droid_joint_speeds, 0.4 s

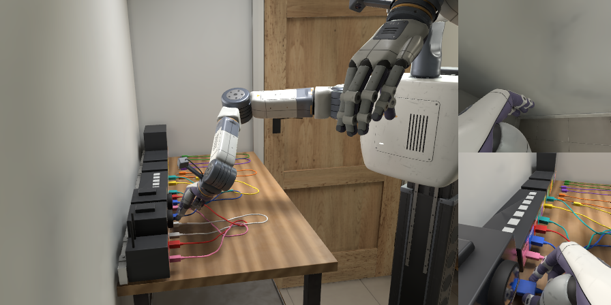R joints 88 53 -114 96 -129 99 5, 555 -454 41, 48 -31 -82, -57 -82 -2, 7, tips 14 32 125, 16 62 126, 7 46 63, -10 44 55, -22 42 50. L joints 111 35 -72 85 76 -98 47, 601 171 433, 0 0 -100, -100 0 0, 96, tips 15 12 123, 21 -106 124, 4 -106 125, -13 -107 122, -28 -104 102. Torso joints 696. Base. Camera 1104 463 551, -61 -74 -29, -77 64 -2

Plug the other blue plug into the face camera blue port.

[0.00, -0.01, 0.00, -0.02, 0.00, -0.01, -0.01, 1.00, 0.002, 0.012, -0.008, 0.003, -0.013, -0.010, 0.000, 0.000, 0.000, 0.000, 0.000, 0.000, 0.000, 0.000, 0.000, 0.00, 0.00, 0.00, 0.00, 0.00, 0.00, 0.00, 0.00, 0.000, 0.000, 0.000, 0.000, 0.000, 0.000, 0.000, 0.000, 0.000, 0.000, 0.000, 0.000, 0.000, 0.000, 0.000, 0.000, 0.000, 0.000, 0.000]
